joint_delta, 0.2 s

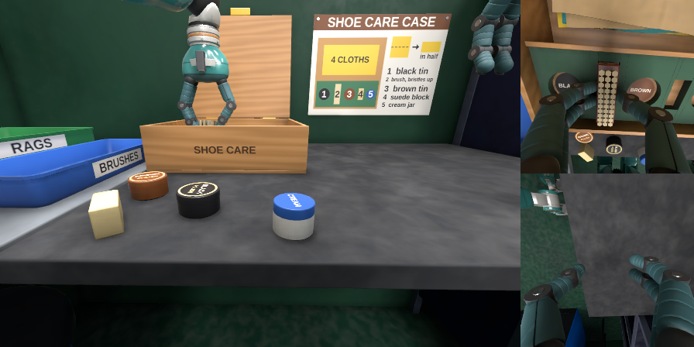R joints 140 96 -88 118 113 -96 53, 435 -293 180, 0 -1 -100, 100 -1 0, 63, tips 0 -41 145, 12 40 147, -12 40 147. L joints 122 44 -75 62 -85 95 -45, 643 108 87, 0 0 -100, 0 -100 0, 23, tips 0 20 145, 12 -21 146, -12 -21 146. Torso joints 327. Base. Head 0 17. Camera 182 0 123, 96 0 -29, 0 -100 0

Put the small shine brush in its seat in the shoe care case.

R500500500500500500500501t500500500i500500500m500500500 L500500500503497496502485t500489496i500508497m500508498 B500500500 E501499
